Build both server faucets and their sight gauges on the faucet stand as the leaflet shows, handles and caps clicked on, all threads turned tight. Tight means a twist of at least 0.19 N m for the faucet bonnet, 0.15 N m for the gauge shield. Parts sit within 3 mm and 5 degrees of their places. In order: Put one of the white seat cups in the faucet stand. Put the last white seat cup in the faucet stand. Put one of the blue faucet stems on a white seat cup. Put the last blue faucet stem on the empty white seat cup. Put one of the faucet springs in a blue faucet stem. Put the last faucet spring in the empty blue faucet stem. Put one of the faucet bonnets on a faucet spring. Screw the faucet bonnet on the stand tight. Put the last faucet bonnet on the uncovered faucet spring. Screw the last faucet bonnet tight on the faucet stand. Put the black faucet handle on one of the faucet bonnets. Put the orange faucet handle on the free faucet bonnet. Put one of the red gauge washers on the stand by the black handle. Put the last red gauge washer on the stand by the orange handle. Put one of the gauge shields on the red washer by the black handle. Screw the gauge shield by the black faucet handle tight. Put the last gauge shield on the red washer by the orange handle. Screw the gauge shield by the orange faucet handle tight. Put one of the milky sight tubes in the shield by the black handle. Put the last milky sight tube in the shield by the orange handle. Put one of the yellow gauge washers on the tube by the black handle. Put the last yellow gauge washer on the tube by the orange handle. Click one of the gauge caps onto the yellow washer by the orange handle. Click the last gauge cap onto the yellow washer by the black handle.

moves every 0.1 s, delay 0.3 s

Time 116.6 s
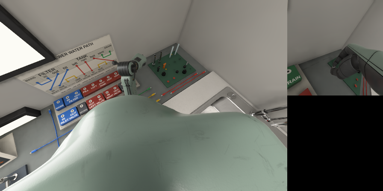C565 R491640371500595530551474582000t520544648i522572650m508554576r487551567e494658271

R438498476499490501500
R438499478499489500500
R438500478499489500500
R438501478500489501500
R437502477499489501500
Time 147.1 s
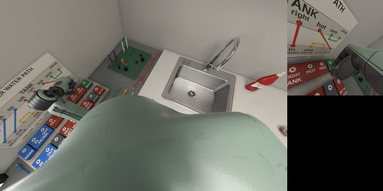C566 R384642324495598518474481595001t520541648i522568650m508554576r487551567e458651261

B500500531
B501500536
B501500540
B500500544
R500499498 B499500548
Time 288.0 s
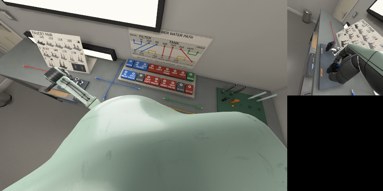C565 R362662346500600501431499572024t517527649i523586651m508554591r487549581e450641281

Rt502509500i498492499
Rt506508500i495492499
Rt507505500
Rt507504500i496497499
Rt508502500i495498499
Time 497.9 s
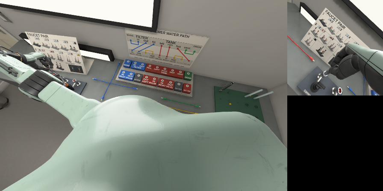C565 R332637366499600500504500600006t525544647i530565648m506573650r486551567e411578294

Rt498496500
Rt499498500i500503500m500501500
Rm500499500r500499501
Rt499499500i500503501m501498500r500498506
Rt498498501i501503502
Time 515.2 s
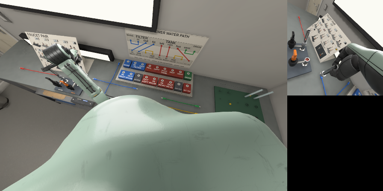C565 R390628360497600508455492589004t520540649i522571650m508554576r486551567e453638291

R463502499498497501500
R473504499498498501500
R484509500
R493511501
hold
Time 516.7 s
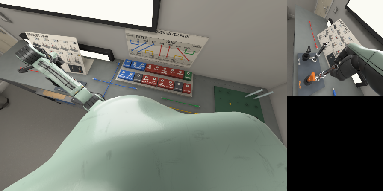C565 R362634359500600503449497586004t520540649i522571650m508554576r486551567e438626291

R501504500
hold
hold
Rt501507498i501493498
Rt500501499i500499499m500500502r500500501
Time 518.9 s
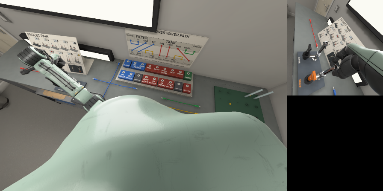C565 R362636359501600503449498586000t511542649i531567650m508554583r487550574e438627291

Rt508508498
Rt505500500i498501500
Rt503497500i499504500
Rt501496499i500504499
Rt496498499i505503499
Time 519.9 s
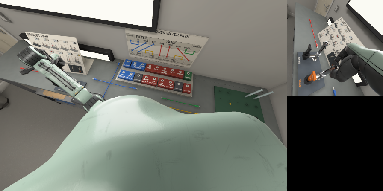C565 R362636359501600503449498586010t517535649i526575650m508554584r487550574e438627291

Rt507508499i495492498
Rt508506500r500500501
Ri497496499
Rt507504499i496497499
Rt508504499i495497499
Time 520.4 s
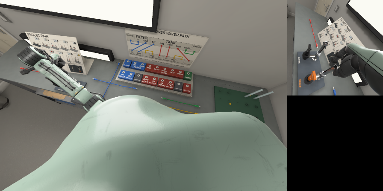C565 R362636359501600503449498586000t508544649i534564650m508554584r487550574e438627291

Rt510504498i495497498
Rt511504498i495497498
Rt511505498i495496498
Rt510507498i495495498
Rt509508498i496494498
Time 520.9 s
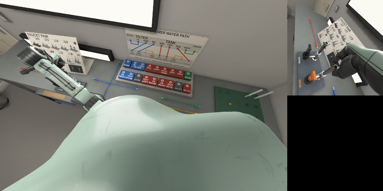C565 R362636359501600503449498586000t511541649i530567651m508554584r486550575e438627291

Rt505501500i497501500
Rt504498500i498503500
Rt502496500i499504500
Rt498497499i502503499
Rt491500500i508501500
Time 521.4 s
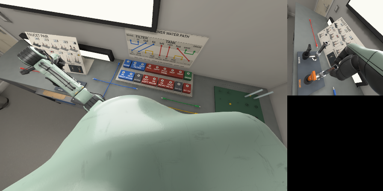C565 R362636359501600503449498586005t521538649i522571651m508554584r486550575e438627291

Rt487504500i513497500
Rt487507500i513493500
Rt493508500i507493500
Rt500508500i500493499
Rt505508499i495492498
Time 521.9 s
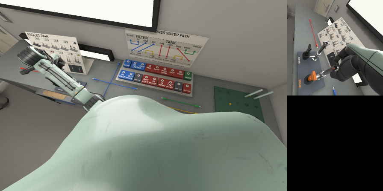C565 R362636359501600503449498586009t514536649i529574651m508554584r486550575e438627291

Rt507508499i495492498
Rt507505499i497496499
Ri497497499
Rt508504499i496497498
Rt509504499i495497498
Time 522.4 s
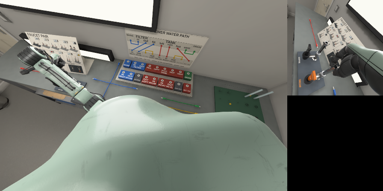C565 R362636359501600503449498586000t508544649i533565650m508554584r486550575e438627291

Rt510504499i495497498
Rt511505498i495496498
Rt511506498i495495498
Rt510507498i496494498
Ri497494498
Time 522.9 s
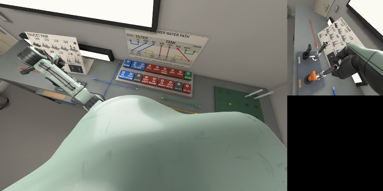C565 R362636359501600503449498586001t512541649i529568651m508554584r486550575e438627291

Rt504499500i498502500
Rt503497500i499505500
Rt501497500i501504500
Rt494498500i505502500
Rt488502500i511498500
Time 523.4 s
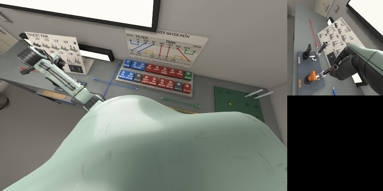C565 R362636359501600503449498586006t521538649i521571651m508554584r486550575e438627291

Rt485506500i513494500
Rt490508499i510493499
Rt497508499i503493499
Rt503508499i497492499
Rt507508499i495492498
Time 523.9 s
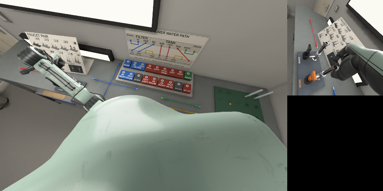C565 R362636359501600503449498586007t511537650i532572651m508554584r486550575e438627291

Rt507505500i496495499
Rt507504500i497497499
Rt507504500i496497499
Rt509504499i496497498
Rt510504498i495497498
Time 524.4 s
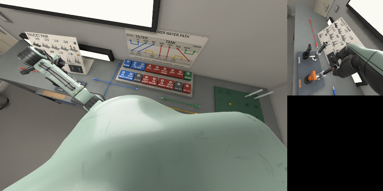C565 R362636359501600503449498586000t509544649i533565650m508554584r486550575e438627291

Rt511505498i495497498
Rt510505498i494496498
Rt510507498i495495498
hold
Rt505500500i497501500
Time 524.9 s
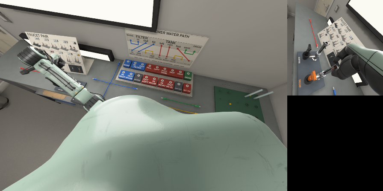C565 R362636359501600503449498586002t514540649i528569651m508554584r486550575e438627291

Rt503497500i498503500
Rt502497500i499504500
Rt497498500i503503500
Rt491501500i510500500
Rt486505500i513496500
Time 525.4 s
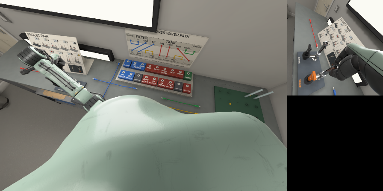C565 R362636359501600503449498586007t522537649i521572651m508554584r486550575e438627291

Rt487507500i512493500
Rt494507499i506493499
Rt501508499i499493499
Rt506508499i495492498
Rt507506500i495494499
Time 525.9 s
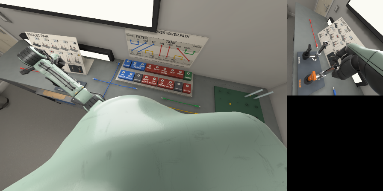C565 R362636359501600503449498586004t508539650i535571651m508554584r486550575e438627291

Rt507505500i497496499
Rt507504499i497497498
Rt508504499i496497498
Rt509504498i495497498
Rt510504498i494497498
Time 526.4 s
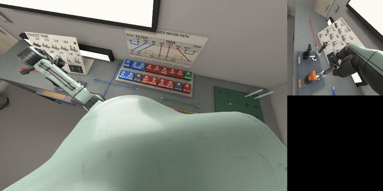C565 R362636359501600503449498586000t509544649i533565651m508554584r486550575e438627291

Rt511505498i494496498
Rt511506498i495495498
Ri497494498
Rt506501500i498500500
Rt504499500i499502500
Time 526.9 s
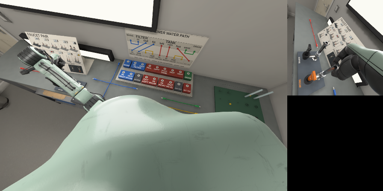C565 R362636359501600503449498586003t515539649i526570650m508554584r486550575e438627291

Rt503497500i499504500
Rt499497500i501503500
Rt493499500i507501500
Rt487503500i512497500
Rt486507500i513494500
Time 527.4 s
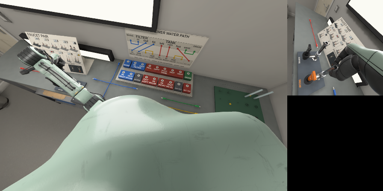C565 R362636359501600503449498586008t522537649i522573651m508554584r486550575e438627291

Rt491508500i508493500
Rt498508499i501493499
Rt504508499i496492498
Rt507508499i495492498
Rt507505500i496496499
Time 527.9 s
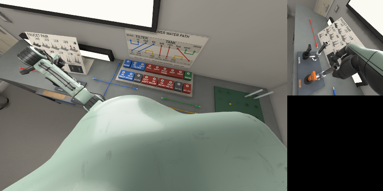C565 R362636359501600503449498586002t507541649i536569651m508554584r486550575e438627291

Rt507504500i497497499
Rt508504499i496497498
Rt509504499i496497498
Rt510504498i495497498
Rt511505498i495496498
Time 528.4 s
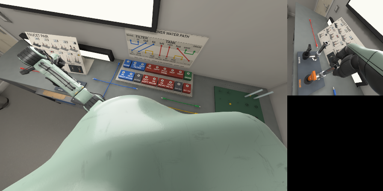C565 R362636359501600503449498586000t509543649i532565651m508554584r486550575e438627291

Rt511506498i495496498
Rt510507498i495495498
hold
Rt505500500i498501500
Rt503497500i499504500
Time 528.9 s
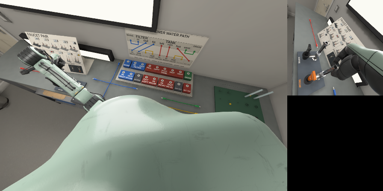C565 R362636359501600503449498586004t516539649i526570651m508554584r486550575e438627291

Rt502496500i500504500
Rt496498500i504502500
Rt489501500i510499500
Rt485506500i513495500
Rt488507500i511494500
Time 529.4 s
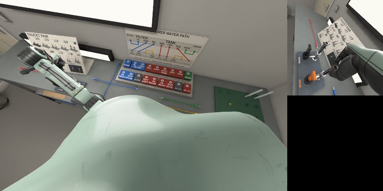C565 R362636359501600503449498586009t522536649i522574651m508554584r486550575e438627291

Rt495508499i504493499
Rt503508499i498492499
Rt507508499i495492498
Rt508505500
Ri497496499
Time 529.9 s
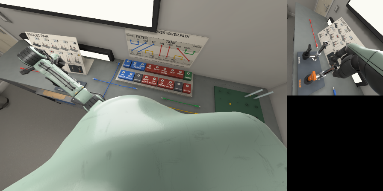C565 R362636359501600503449498586000t506542649i537568651m508554584r486550575e438627291

Rt507504499i496497499
Rt508504499
Rt510504499i495497498
Rt510505499i494497498
Rt511505498i494496498
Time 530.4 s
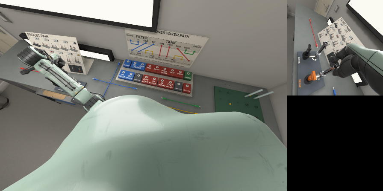C565 R362636359501600503449498586000t509543649i532566651m508554584r486550575e438627291

Rt510506498i495495498
Rt509507498i497494498
Rt505501500i497500500
Rt504498500i498503500
Rt503497499i499504499
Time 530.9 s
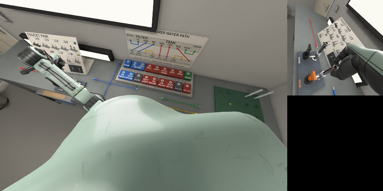C565 R362636359501600503449498586004t517539649i524570651m508554584r486550575e438627291

Rt499497499i503503499
Rt491500500i508501500
Rt486504500i513497500
Rt486507500i512493500
Rt493508500i507493500
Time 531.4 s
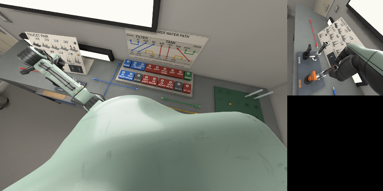C565 R362636359501600503449498586009t522536649i522574650m508554584r486550575e438627291

Rt500508499i500493499
Rt505508499i496492498
Rt507508499i495492498
Rt507505500i497496499
Rt507504500i496497499
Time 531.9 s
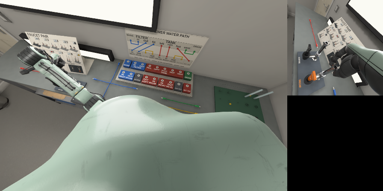C565 R362636359501600503449498586000t507543649i536567650m508554584r486550575e438627291

Rt508504499
Rt509504499i495498499
Rt510504498i495497498
Rt511505498i494496498
Rt511506498i495495498
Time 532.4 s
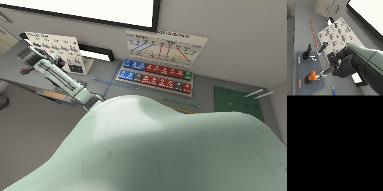C565 R362636359501600503449498586000t510543649i532566651m508554584r486550575e438627291

Ri496494498
Rt508508498
Rt504499500i498502500
Rt503497500i499505500
Rt500497499i500504499
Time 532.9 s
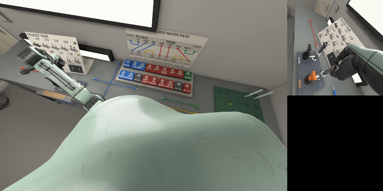C565 R362636359501600503449498586005t519538649i523570651m508554584r486550575e438627291

Rt494499499i505502499
Rt488502500i511498500
Rt486506500i514495500
Rt490508500i510493500
Rt497508500i503493500
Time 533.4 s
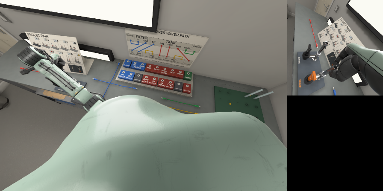C565 R362636359501600503449498586010t520535649i523575650m508554584r486550575e438627291

Rt504508500i497492499
Rt507508499i495492498
Rt507505500i496495499
Rt507504499
Rt507504499i496497498
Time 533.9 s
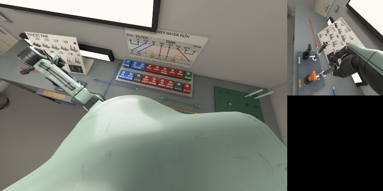C565 R362636359501600503449498586000t507544649i535565650m508554584r486550575e438627291

Rt508504499i495497498
Rt510504499i495497498
Rt511504498i495497498
Rt511505498i494496498
Rt511506498i495495498
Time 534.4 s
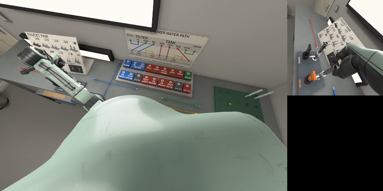C565 R362636359501600503449498586000t510542649i531567650m508554584r486550575e438627291

Ri497494498
Rt505501500i498501500
Rt502498500i498504500
Rt501496500i499504500
Rt497497500i503503500
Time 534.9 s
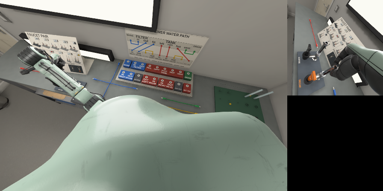C565 R362636359501600503449498586005t520538649i523571651m508554584r486550575e438627291

Rt491500500i509500500
Rt486505500i513496500
Rt487508500i512493500
Rt494508499i506493499
Rt501508499i499492499
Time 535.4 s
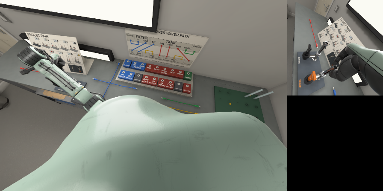C565 R362636359501600503449498586010t518535649i525575651m508554584r486550575e438627291

Rt506508499i495492498
Rt508505500
Ri497496499
Ri497497499
Rt508504499i496497499
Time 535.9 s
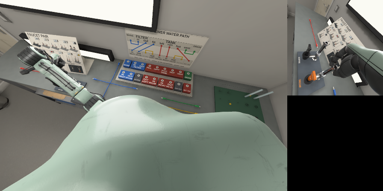C565 R362636359501600503449498586000t508544649i534565650m508554584r486550575e438627291

Rt509504498i495497498
Rt510504498i494497498
Rt511505498i494496497
Rt511506498i495495498
Rt510507498i497494498
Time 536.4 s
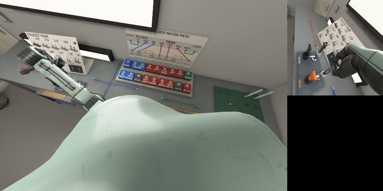C565 R362636359501600503449498586000t511542649i530567651m508554584r486550575e438627291

Rt506501500i497500500
Rt504499500i498502500
Rt502496500i499504500
Rt499497500i501503500
Rt493499500i507501500
